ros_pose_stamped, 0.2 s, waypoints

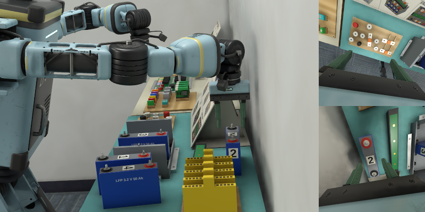R 628 -100 133, -1 1 -100, -99 13 1, 56. L 375 333 204, 0 1 -100, 0 -100 -1, 110. Base. Camera 440 -1474 572, -1 97 -26, 100 -1 -9
right_pose: {position: {x: 0.6276, y: -0.1001, z: 0.1327}, orientation: {x: 0.661, y: -0.751, z: -0.005, w: 0.001}}
right_gripper: {position: 0.0559}
left_pose: {position: {x: 0.3753, y: 0.3333, z: 0.2045}, orientation: {x: -1.000, y: 0.001, z: 0.001, w: 0.003}}
left_gripper: {position: 0.1100}
base: {forward: 0.0000, left: 0.0000, turn_left: 0.000}

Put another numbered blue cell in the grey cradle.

right_pose: {position: {x: 0.6279, y: -0.0998, z: 0.1319}, orientation: {x: 0.661, y: -0.751, z: -0.005, w: 0.001}}
left_pose: {position: {x: 0.3753, y: 0.3333, z: 0.2046}, orientation: {x: -1.000, y: 0.001, z: 0.001, w: 0.003}}
